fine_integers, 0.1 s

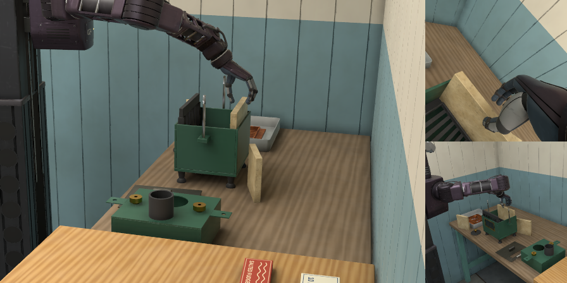R 572 -142 233, 2 -2 -100, 100 2 2, 31, tips 13 17 104, 17 61 105, 3 61 105, -11 62 102, -23 63 91. Base. Camera 513 -1968 683, -1 95 -30, 100 2 3
57201,-14153,23323,21780,22228,66,3105,1283,1747,10433,1728,6094,10547,349,6131,10541,-1109,6198,10230,-2307,6312,9145,0,0,0

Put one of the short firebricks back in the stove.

57305,-14335,23752,21741,22380,155,3034,1306,1777,10431,1682,6126,10541,349,6031,10541,-1009,6098,10230,-2277,6298,9123,13,2,-1
